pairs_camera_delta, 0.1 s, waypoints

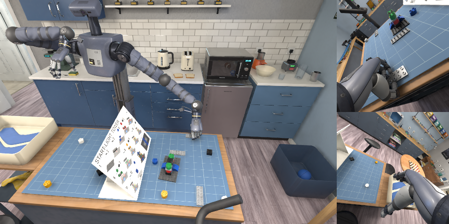R -596 -231 984, 1 82 57, -36 54 -76, 96, tips 15 -12 123, 21 106 124, 4 106 125, -13 107 122, -28 104 102. L 170 174 1166, 0 82 57, 8 -57 82, 16, tips 17 -25 106, 17 -68 108, 7 -44 74, -10 -40 66, -21 -39 60. Base. Camera 819, -1 -82 -57

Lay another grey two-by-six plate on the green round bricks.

R: position x=+0 y=+0 z=+0 thumb thumb_x=+0 thumb_y=+0 thumb_z=+0 | L: position x=+0 y=+0 z=+0 rotation rx=+0.1 ry=-0.6 rz=-0.5 grip=-15 thumb thumb_x=+0 thumb_y=-12 thumb_z=-4 index index_x=+2 index_y=+13 index_z=-6 middle middle_x=+0 middle_y=+0 middle_z=-3 ring ring_x=+0 ring_y=+0 ring_z=-3 little little_x=+0 little_y=+0 little_z=-2 | base forward=+0 left=+0 turn_left=+0.0
